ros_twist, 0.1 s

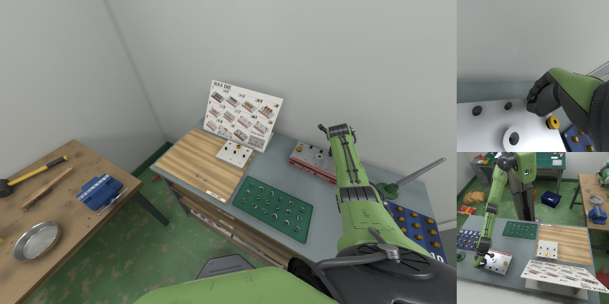R 527 -611 77, 2 -4 -100, 17 -98 4, 4, tips 15 36 124, 23 55 125, 6 56 125, -10 43 56. Base. Camera 126 -12 675, 63 -10 -77, -15 -99 0

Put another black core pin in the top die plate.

twist: {linear: {x: -0.011, y: -0.009, z: 0.008}, angular: {x: -0.01, y: 0.00, z: -0.05}}
gripper: {position: 0.000}
thumb: {thumb_x: 0.000, thumb_y: 0.000, thumb_z: 0.000}
index: {index_x: 0.000, index_y: 0.000, index_z: 0.000}
middle: {middle_x: 0.000, middle_y: 0.000, middle_z: 0.000}
ring: {ring_x: 0.000, ring_y: 0.000, ring_z: 0.000}
cmd_vel: {linear: {x: 0.000, y: 0.000}, angular: {z: 0.00}}
